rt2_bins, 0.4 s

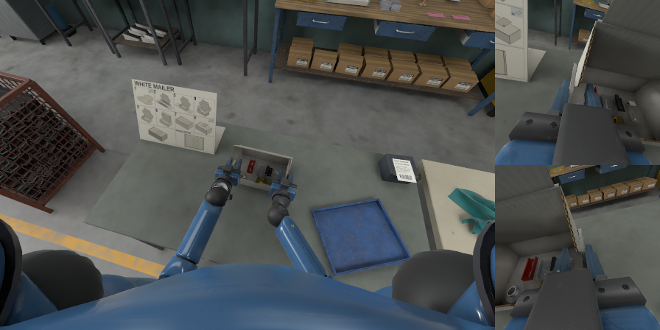R 514 -164 101, 91 -27 -32, -29 -96 -1, 32. L 577 54 101, 91 -26 -32, -27 -96 2, 32. Base. Head 0 58. Camera 100 0 841, 53 0 -85, 0 -100 0

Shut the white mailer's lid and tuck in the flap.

0 71 113 149 128 128 128 169 88 171 150 130 129 128 118 128 128 128 128 128
